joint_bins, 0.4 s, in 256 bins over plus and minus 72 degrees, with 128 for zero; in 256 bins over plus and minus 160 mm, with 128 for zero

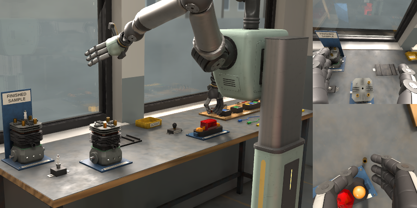R joints 99 59 -123 95 -60 -5 -123, 545 -411 95, 15 -5 -99, -37 -93 0, 24, tips 0 -22 145, 23 20 146, 0 20 147, -23 20 146. L joints 40 138 -40 141 -13 -2 -145, 469 421 469, 86 -7 -50, -8 -100 0, 126, tips 0 76 145, 23 -74 147, 0 -74 147, -23 -74 147. Torso joints 768. Base. Camera -924 1487 661, 70 -68 -22, -70 -72 1

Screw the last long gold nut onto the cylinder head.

118 118 127 109 130 143 122 49 128 128 128 128 128 128 128 128 128 128 128 128 129 129 128 128 128 128 128 255 128 128 128 128 128 128 128 128 128 128 128 128 128 128 128 128
